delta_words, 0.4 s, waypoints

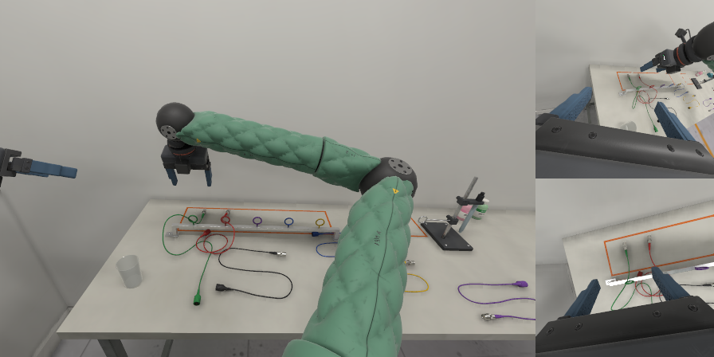R -205 368 616, -1 95 32, 100 0 3, 90. L -443 264 454, 48 56 68, 88 -25 -41, 110. Camera 554, 3 49 87, 100 -5 0

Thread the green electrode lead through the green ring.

R right 1 up 17 near 21 tipaway 1 L right 0
